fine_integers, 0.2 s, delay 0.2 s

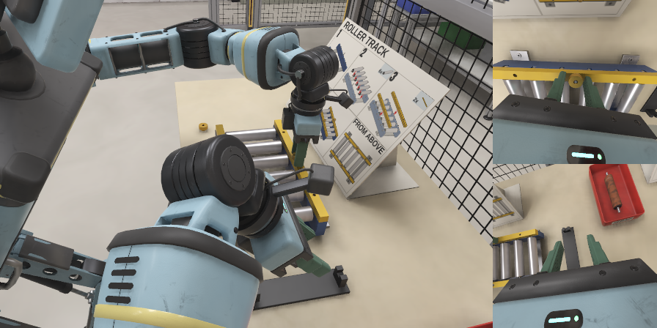R 555 -205 175, 64 7 -76, 11 -99 0, 46. L 617 114 80, -1 0 -100, -9 -100 0, 34. Base. Camera 425 -473 564, 10 76 -65, 99 -10 4
55483,-20517,17506,-29077,-1544,-10672,4585,61728,11407,8042,31361,-1452,-170,3426,0,0,0

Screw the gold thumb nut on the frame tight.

55480,-20526,17491,-29079,-1545,-10670,4585,61739,11375,8067,30146,9108,-183,3426,5,2,-2
